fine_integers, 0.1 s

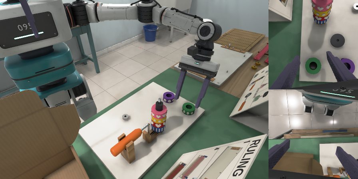R 301 -48 380, 0 0 -100, 0 100 0, 128. L 584 427 93, 12 -35 -93, -94 -33 0, 74. Base. Camera 889 10 549, -67 39 -63, 54 84 -5
30088,-4847,37975,11,31405,48,12800,58383,42689,9262,23547,-16780,4526,7380,0,0,0

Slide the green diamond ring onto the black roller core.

30094,-4858,37957,13,31410,40,12800,58326,44856,7554,23729,-16373,4780,7380,0,1,0
